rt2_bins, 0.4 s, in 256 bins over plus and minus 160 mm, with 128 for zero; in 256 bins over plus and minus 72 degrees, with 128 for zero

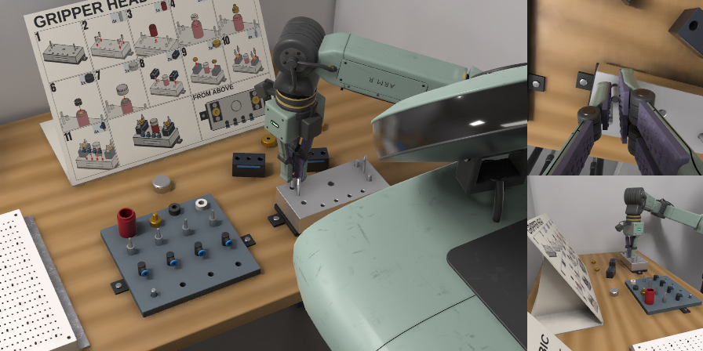R 646 -81 83, 0 0 -100, 23 -97 0, 7. Base. Camera -271 483 1070, 64 -36 -68, -47 -88 3

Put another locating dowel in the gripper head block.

0 128 128 123 128 128 128 255 128 128 128
